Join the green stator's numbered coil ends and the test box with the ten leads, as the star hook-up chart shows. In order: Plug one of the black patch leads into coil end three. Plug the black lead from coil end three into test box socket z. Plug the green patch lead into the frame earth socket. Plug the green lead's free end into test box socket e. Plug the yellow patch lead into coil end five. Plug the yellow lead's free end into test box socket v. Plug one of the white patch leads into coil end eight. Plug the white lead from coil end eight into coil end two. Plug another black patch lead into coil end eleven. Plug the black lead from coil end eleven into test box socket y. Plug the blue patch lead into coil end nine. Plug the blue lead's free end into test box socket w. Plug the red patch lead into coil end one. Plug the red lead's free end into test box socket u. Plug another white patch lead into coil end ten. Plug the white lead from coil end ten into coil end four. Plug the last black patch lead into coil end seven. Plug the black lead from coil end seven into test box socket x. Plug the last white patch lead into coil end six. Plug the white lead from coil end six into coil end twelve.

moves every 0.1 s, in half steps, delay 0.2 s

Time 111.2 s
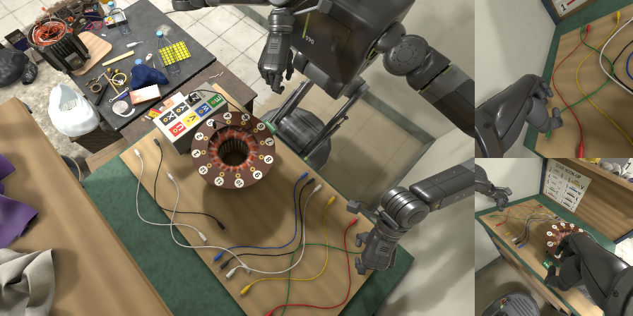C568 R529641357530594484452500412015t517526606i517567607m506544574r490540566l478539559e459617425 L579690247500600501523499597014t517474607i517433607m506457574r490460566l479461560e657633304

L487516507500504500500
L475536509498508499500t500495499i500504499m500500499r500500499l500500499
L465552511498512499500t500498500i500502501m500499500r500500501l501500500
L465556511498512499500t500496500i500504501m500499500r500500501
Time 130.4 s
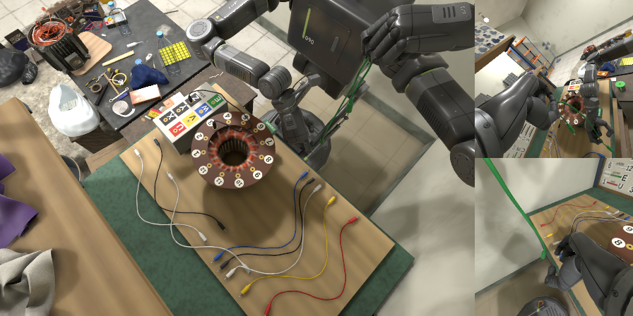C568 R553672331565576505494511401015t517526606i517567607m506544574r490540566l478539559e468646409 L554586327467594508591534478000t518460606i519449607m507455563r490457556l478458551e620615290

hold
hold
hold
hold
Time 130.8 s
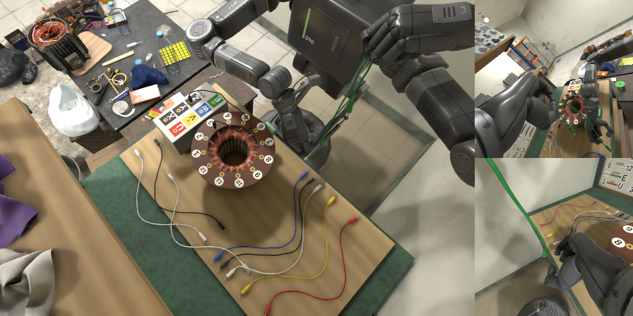C568 R553672331565576505494511401015t517526606i517567607m506544574r490540566l478539559e468647409 L554586327467594508591534478000t518460606i519449607m507455563r490457556l478458551e620615290

hold
hold
hold
hold
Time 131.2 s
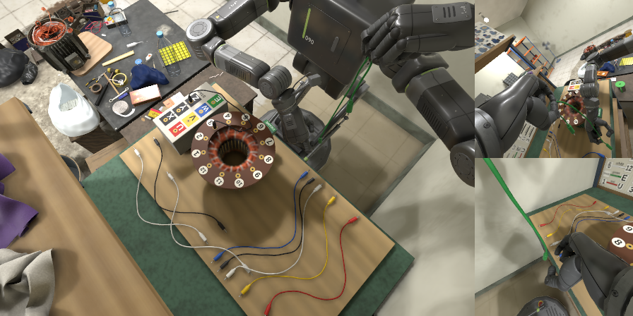C568 R553672331565576505494511401015t517526606i517567607m506544574r490540566l478539559e468647409 L554586327467594508591534478000t518460606i519449607m507455563r490457556l478458551e620615290

hold
hold
hold
hold
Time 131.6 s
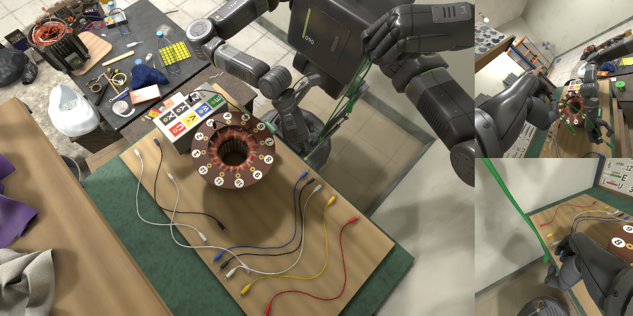C568 R553672331565576505494511401015t517526606i517567607m506544574r490540566l478539559e468647409 L554586327467594508591534478000t518460606i519449607m507455563r490457556l478458551e620615290

hold
hold
hold
hold
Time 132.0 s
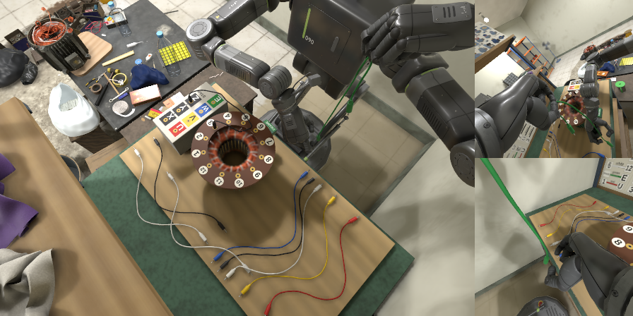C568 R553672331565576505494511401015t517526606i517567607m506544574r490540566l478539559e468647409 L554586327467594508591534478000t518460606i519449607m507455563r490457556l478458551e620615290

hold
hold
hold
hold
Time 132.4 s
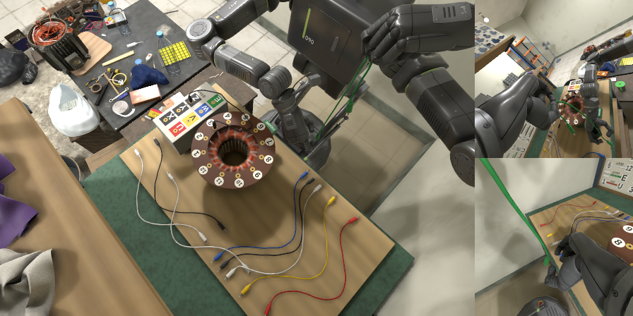C568 R553672331565576505494511401015t517526606i517567607m506544574r490540566l478539559e468647409 L554586327467594508591534478000t518460606i519449607m507455563r490457556l478458551e620615290

hold
hold
hold
hold
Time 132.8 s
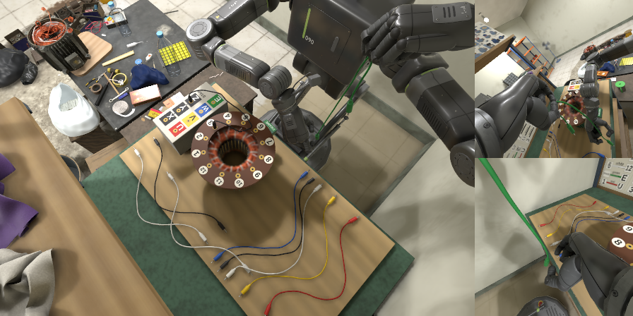C568 R553672331565576505494511401015t517526606i517567607m506544574r490540566l478539559e468647409 L554586327467594508591534478000t518460606i519449607m507455563r490457556l478458551e620615290

hold
R498496504502498510500
R497496505503498520500
R502492505504498522500
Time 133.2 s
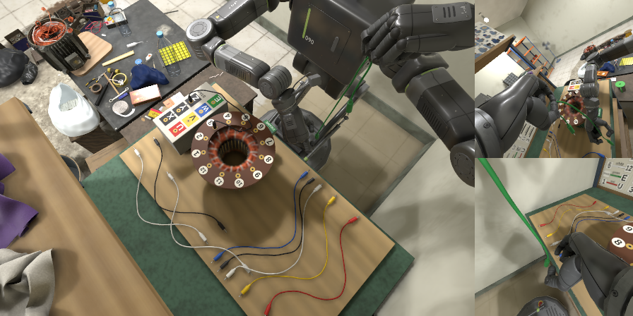C568 R553672331565576505494511401015t517526606i517567607m506544574r490540566l478539559e468647409 L554586327467594508591534478000t518460606i519449607m507455563r490457556l478458551e620615290

R509492505505498521500
R517490502502498514500t500503499i500497499m500500499
R522492500t500501500i500499500m500499500
R517494502t500504499i500497499m500500499
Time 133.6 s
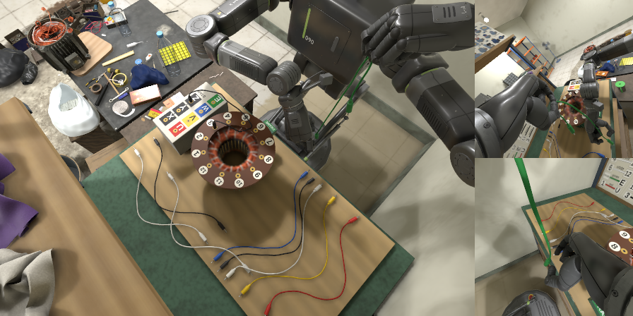C568 R554672332553585508494513401015t517526606i517567607m506544574r490540566l478539559e469640405 L554586327467594508591534478000t518460606i519449607m507455563r490457556l478458551e620615290

Rt500500501i500501501m500500501
Rt500499501
hold
hold
R500498504
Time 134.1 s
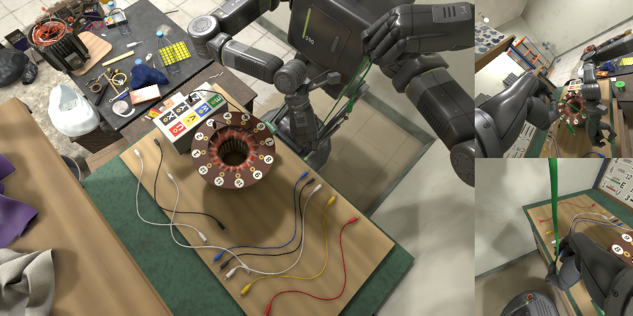C568 R556671332551585508494513401012t517528606i517567608m506544574r490540566l478539559e471638402 L554586327467594508591534478000t518460606i519449607m507455563r490457556l478458551e620615290

R499498506
hold
hold
hold
R499498506t500501500i500499500
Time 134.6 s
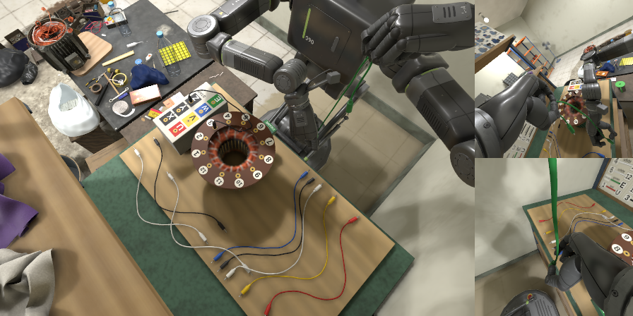C568 R556671332551585508494513401013t517527607i517567608m506544574r490540566l478539559e471638402 L554586327467594508591534478000t518460606i519449607m507455563r490457556l478458551e620615290

Rt500503500i500497500
R499498506t500505500i500495500
Ri500495500
Ri501495500
Ri501495500
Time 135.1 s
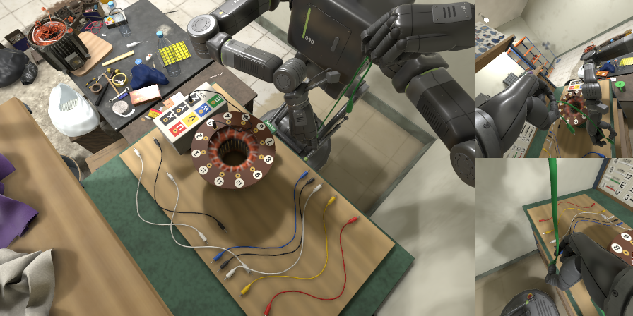C568 R556671333551585508494513401009t517530607i517564608m506544574r490540566l478539559e471638403 L554586327467594508591534478000t518460606i519449607m507455563r490457556l478458551e620615290

Rt500502500i501495500
Rt500502500i500495500
Rt500503500i500495500
Rt500503500i500495500
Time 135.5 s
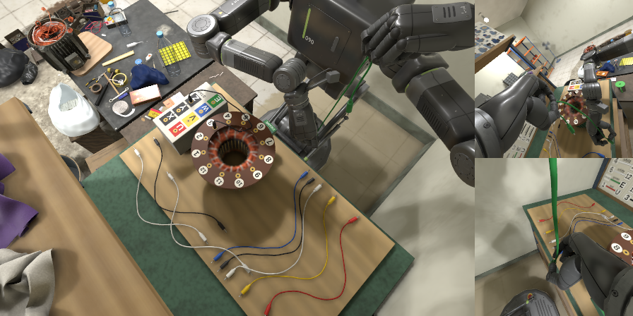C568 R556671333551585508494513401003t517533607i519558608m506544574r490540566l478539559e471638403 L554586327467594508591534478000t518460606i519449607m507455563r490457556l478458551e620615290

Rt501502498i501496497m500500499
Rt501509494i502490493m500500497r500500498l501501498
Rt502516490i503486489r500500497
Rt502517489i504485489m500500497l501501497
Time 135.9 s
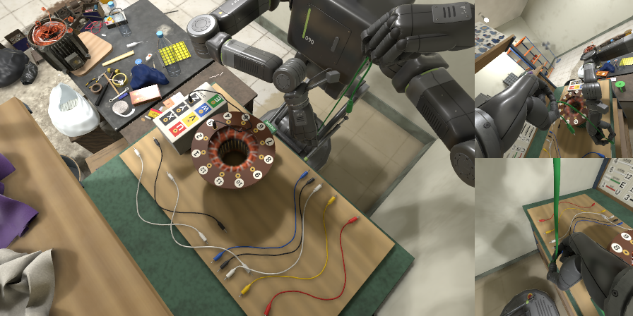C568 R556671333551585508494513401001t517534608i518556609m506543574r490540566l478539559e471638403 L554586327467594508591534478000t518460606i519449607m507455563r490457556l478458551e620615290

Rt502519489i504483489m500500497r500500497
Rt501516491i503485491m500500497r500500497l500500498
Rt501512493i503489493m500500497l500500498
Rt501510495i502491495m500500497r500500497l500500498
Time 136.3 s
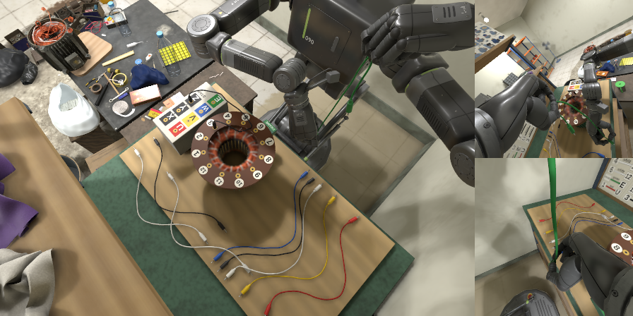C568 R556671333551585508494513401001t518534607i519555608m506544570r490540563l479540556e471638403 L554586327467594508591534478000t518460606i519449607m507455563r490457556l478458551e620615290

R498494504500502500500m500500497l500501498 L498494504
R489472508502512501500m500500497r500501497l500501498 L492474507499502502500
R478448511504526502500m500500497l500501498 L483450511497504501500
R473432513503534504500 L479438514497508501500
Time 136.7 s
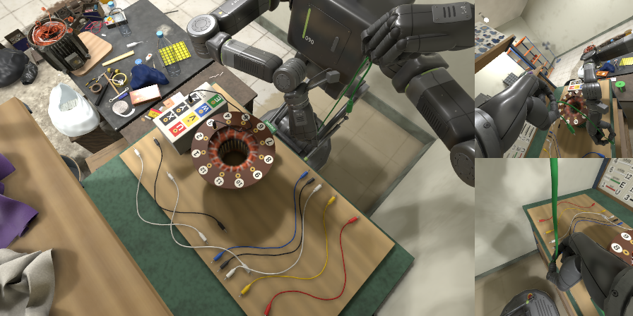C568 R556670333552585508493513401001t518534607i519555609m507544566r490540559l478541553e470637403 L554586327467594508591534478000t518460606i519449607m507455563r490457556l478458551e619614290

R474436516503538504500i501491494m500501498r500501498l500501498 L477442513495510502500
R475448514503538504500 L482458509494514503500
R475464514504538505500t501511494i502490494r499501499 L484476505493516505500
R476478512504538505500t501512493i503489493r499502500 L486494502493520505500
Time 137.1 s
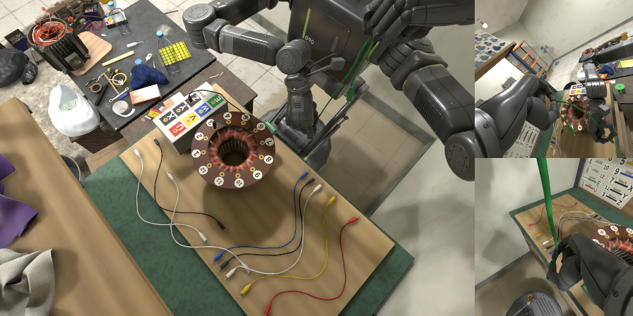C568 R550658335550586497469515406001t518534607i519555609m507544563r490541556l478542551e469626404 L550574329466594508589534471000t518460606i519449607m507455563r490457556l478458551e609606292

R476488515504540505500 L485506499490522506500
R476496515505540503500t502512493i497489492r500501500 L483512498490526506500
R476498515505538503500t502508497i494492495 L481516497487528507500
R477498513504538505500t502506498i498495498 L478518495487530507500
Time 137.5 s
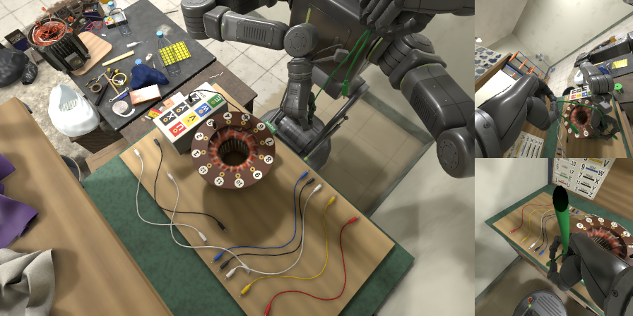C568 R546655336546588487447516417000t516536606i526553609m507545563r490543556l478542551e470621404 L547574329464593507584535459000t518460606i519449607m507455563r490457556l478458551e606607292

R477498513503538504500t502508497i501492496 L477520492487530507500
R477498513503540504500t502510495i502490494 L476518490487532507500
R476498515504540505500t503512494i502488492 L473520488486534509500
R485498510503528504500t503514492i503486490 L479514493490524506500
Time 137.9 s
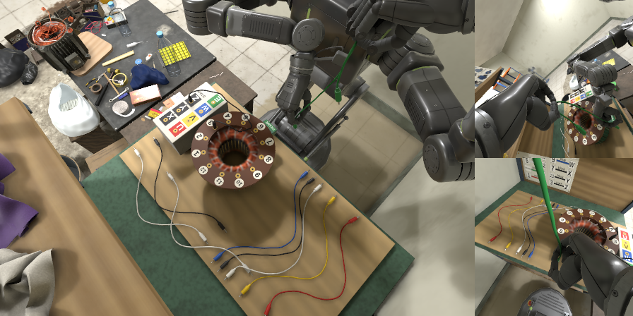C568 R540655338539589477424517438000t517540605i520550607m507545563r490543556l478542551e472616403 L542578326461592507570535438000t518460606i519449607m507455563r490457556l478458551e600613291

R493498505t503515491 L489506499
Rt503516491i503485489
hold
hold
